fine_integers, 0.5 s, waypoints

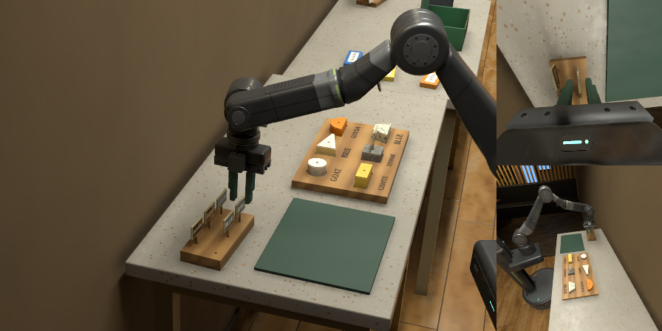R 686 -136 90, 1 3 -100, -93 38 0, 24. Base. Camera 717 1394 991, -3 -88 -48, -100 1 3
68588,-13575,8959,-17348,25855,315,2381,0,0,0

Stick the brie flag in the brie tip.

68595,-13493,6807,-17342,25847,300,2381,-5,-41,-1
